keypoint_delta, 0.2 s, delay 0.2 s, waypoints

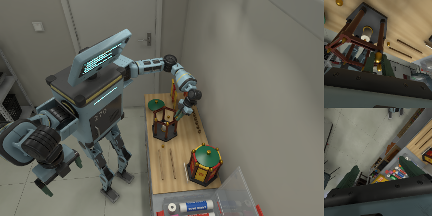R -298 680 317, 0 100 0, 55 0 83, 110. L 152 1063 945, -46 87 -18, 37 0 -93, 20. Base. Camera 1273, 3 72 70, 100 -4 0

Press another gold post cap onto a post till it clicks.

R501500500500501499500501499 L501486500492500517507501482 B500500500
